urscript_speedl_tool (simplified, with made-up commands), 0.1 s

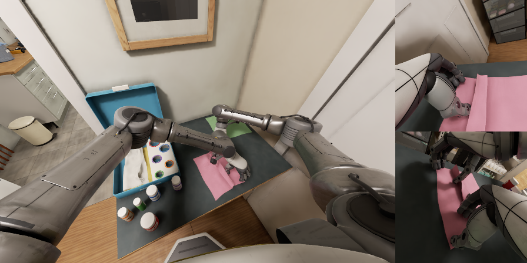R 131 641 457, 0 100 -1, -23 -1 -97, 50, tips 13 18 134, 25 84 135, 6 84 135, -11 84 131. L 190 642 307, 1 100 -1, -90 1 43, 49, tips 13 -18 134, 25 -83 135, 7 -84 135, -12 -84 131. Base. Head -12 46. Camera 661, 0 72 69, 100 0 0

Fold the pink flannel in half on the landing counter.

right: speedl(in_tool([-0.003, -0.002, 0.012, 0.00, 0.00, 0.00]), a=5)
right: rq_move(132)
right: set_thumb([0.000, 0.000, 0.000])
right: set_index([0.000, 0.000, 0.000])
right: set_middle([0.000, 0.000, 0.000])
right: set_ring([0.000, 0.000, 0.000])
left: speedl(in_tool([-0.002, 0.003, 0.010, 0.00, 0.00, 0.00]), a=5)
left: rq_move(134)
left: set_thumb([0.000, 0.000, 0.000])
left: set_index([0.000, 0.000, 0.000])
left: set_middle([0.000, 0.000, 0.000])
left: set_ring([0.000, 0.000, 0.000])
set_base([0.000, 0.000, 0.00])
set_head([0.00, 0.00])
